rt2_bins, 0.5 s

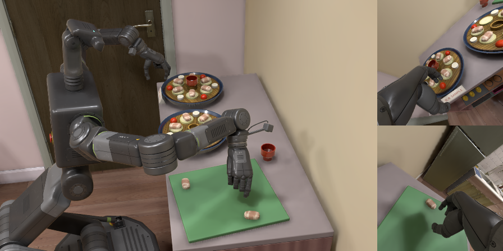R 486 -472 89, 0 1 -100, -25 -97 -1, 24, tips 15 20 124, 15 74 125, 7 44 74, -10 40 66, -21 39 60. L 401 295 118, 0 0 -100, -97 26 0, 62, tips 15 -8 124, 24 -85 126, 6 -86 126, -10 -40 66, -22 -39 60. Base. Camera 54 -1394 1063, 22 78 -58, 95 -31 -5

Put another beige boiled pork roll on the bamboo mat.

0 130 88 106 128 129 90 191 128 128 128 128 128 128 128 128 128 128 128 128 128 128 128 128 128 128 128 128 128 89 128 128 128 128 128 128 128 128 128 128 128 128 128 128 128 128 128 128
